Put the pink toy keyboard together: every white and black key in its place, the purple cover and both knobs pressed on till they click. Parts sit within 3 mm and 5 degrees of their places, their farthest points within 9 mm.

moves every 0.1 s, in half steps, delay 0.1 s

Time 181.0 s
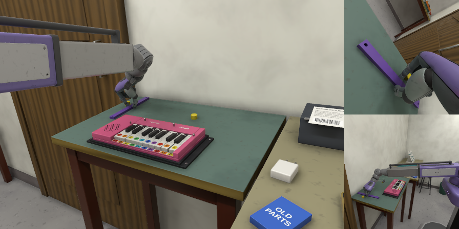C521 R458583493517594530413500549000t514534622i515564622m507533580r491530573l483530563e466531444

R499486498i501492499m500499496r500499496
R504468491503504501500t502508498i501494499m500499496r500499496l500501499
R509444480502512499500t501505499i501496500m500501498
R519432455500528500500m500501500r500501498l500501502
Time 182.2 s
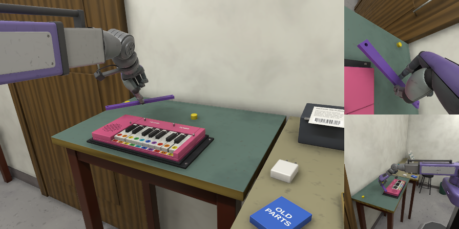C521 R474568456533594508477500597000t514534622i515565623m507533577r492530569l483531562e456516403

R551498387497578499500m500499497r500499496l501500498
R547502392497572499500m500499497r500500496l501500498
R545512400497566499500
R536516423499552498500
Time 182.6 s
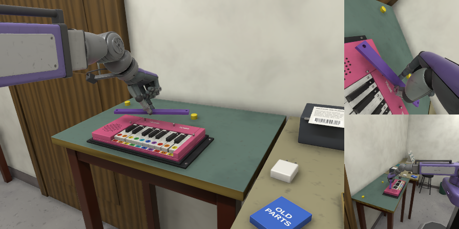C521 R484568433531594490529501596000t514533623i516564622m507533573r492529566l483530559e451516388

R524516452496534498500
R511512476496516498500
R505506492497506499500
Ri501494499
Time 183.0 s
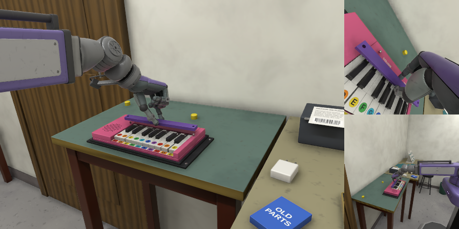C521 R489571421528594481553501585000t514533623i516563622m507532572r492529565l483530558e451518383

Rt501506498i500497500m500500501r499500500l501501502
Rm500501503r499500502l501501504
Rt501505498i501495499m500501504r499500503
Rm500501504l501500504
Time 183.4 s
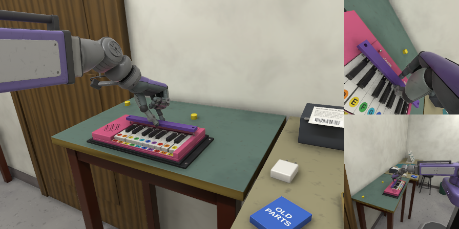C521 R489571421528594480553502585000t514534622i515565623m507532573r492529566l483531559e451518384

R499500498
hold
hold
R502500499m500500501r500501500l500500502
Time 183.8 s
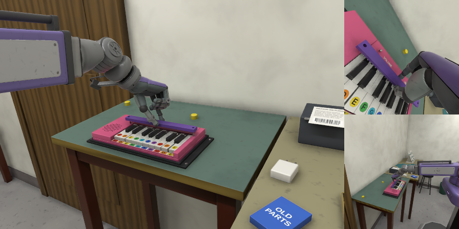C521 R489571421528594480553502585000t514534622i516565622m507533577r492530569l483531562e451518384

hold
hold
R502502499498502501500
R503504501495504503500
R503506501
